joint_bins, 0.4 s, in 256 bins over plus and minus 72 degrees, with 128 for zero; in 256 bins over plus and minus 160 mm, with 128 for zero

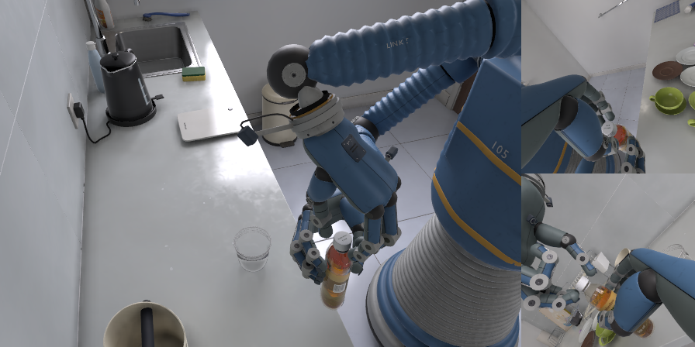R joints 39 15 126 109 -5 40 -52, 699 199 1028, 25 96 -7, 97 -25 2, 44, tips 27 41 197, 37 111 199, 7 110 199, -22 109 193. L joints 133 -15 6 55 -17 -106 140, 702 201 1118, 0 0 -100, 61 -80 0, 41, tips 26 -41 198, 42 -108 200, 11 -108 199, -18 -67 95. Torso joints 197. Camera 972 590 1702, -20 -70 -69, -96 28 0

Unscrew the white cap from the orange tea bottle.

128 128 128 128 128 128 128 48 128 128 128 128 128 128 128 128 128 128 128 128 153 133 142 171 100 178 84 73 128 128 128 128 129 128 128 128 128 128 129 134 128
